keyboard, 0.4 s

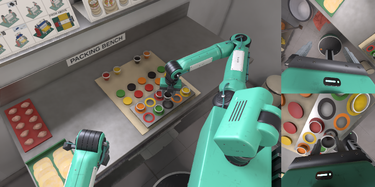R 184 980 737, -1 100 0, 100 1 -9, 47. L -133 822 277, 0 100 0, 35 0 94, 110. Base. Camera 1083, 2 80 60, 100 -3 0

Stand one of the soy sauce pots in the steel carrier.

R> d8 f24 s11 x6
